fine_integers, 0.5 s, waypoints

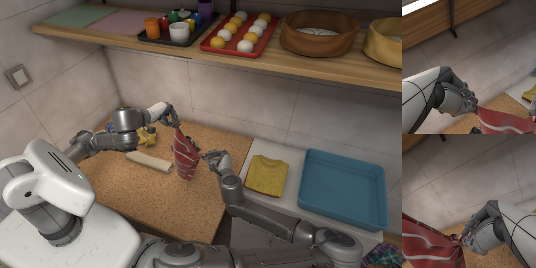R 573 -89 1027, 23 85 -47, 97 -23 6, 0, tips 18 47 133, 25 60 135, 6 57 134, -11 46 60. L 584 51 1162, 37 -23 -90, -92 9 -39, 0, tips 17 -45 135, 27 -55 136, 5 -51 135, -11 -46 60. Base. Camera -28 -374 1806, 64 33 -69, 41 -91 -5
57278,-8851,102691,-17643,-14467,-11127,0,1803,4658,13254,2539,6031,13504,587,5706,13381,-1069,4622,6041,58435,5057,116151,-19342,22212,-6399,0,1746,-4473,13539,2706,-5520,13585,529,-5094,13509,-1067,-4622,6006,0,0,0

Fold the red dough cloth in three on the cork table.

56954,-6954,100546,-17006,-12847,-11884,0,1883,5855,12786,2361,5353,13296,606,5216,13132,-1070,4637,6093,58847,4897,118233,-17880,22438,-6079,0,1984,-6546,12731,2275,-4334,13116,535,-4309,13090,-1063,-4540,6071,-3,-4,-2
